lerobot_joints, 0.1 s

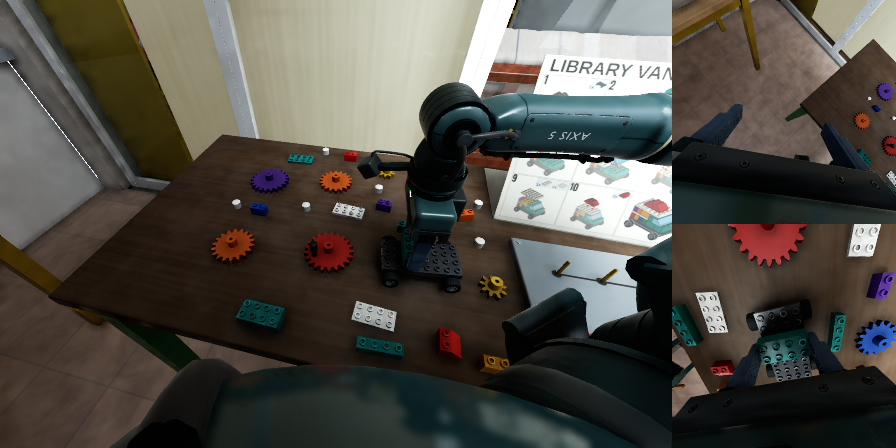R joints 100 73 -95 137 -85 91 4, 308 -261 59, 1 0 -100, 86 -51 1, 63. L joints 16 105 29 112 107 -94 28, 369 402 340, 56 1 -83, 0 -100 -1, 110. Torso joints 229. Base. Head -24 46. Camera 103 -33 398, 64 -28 -72, -41 -91 0
{"right_j1.pos": 99.5, "right_j2.pos": 73.4, "right_j3.pos": -94.6, "right_j4.pos": 137.2, "right_j5.pos": -85.2, "right_j6.pos": 91.2, "right_j7.pos": 4.3, "right_grip.pos": 57, "left_j1.pos": 15.8, "left_j2.pos": 105.5, "left_j3.pos": 29.4, "left_j4.pos": 111.5, "left_j5.pos": 107.0, "left_j6.pos": -94.1, "left_j7.pos": 28.2, "left_grip.pos": 100, "t1.pos": 228.7, "forward.pos": 0.0, "left.pos": 0.0, "turn_left.pos": 0.0, "pan.pos": -24.1, "tilt.pos": 45.9}

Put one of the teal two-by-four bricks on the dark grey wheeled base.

{"right_j1.pos": 98.6, "right_j2.pos": 74.3, "right_j3.pos": -95.0, "right_j4.pos": 137.3, "right_j5.pos": -86.3, "right_j6.pos": 90.1, "right_j7.pos": 3.4, "right_grip.pos": 47, "left_j1.pos": 15.8, "left_j2.pos": 105.4, "left_j3.pos": 29.4, "left_j4.pos": 111.5, "left_j5.pos": 107.0, "left_j6.pos": -94.2, "left_j7.pos": 28.2, "left_grip.pos": 100, "t1.pos": 228.7, "forward.pos": -0.2, "left.pos": -0.2, "turn_left.pos": 0.0, "pan.pos": -24.0, "tilt.pos": 45.9}
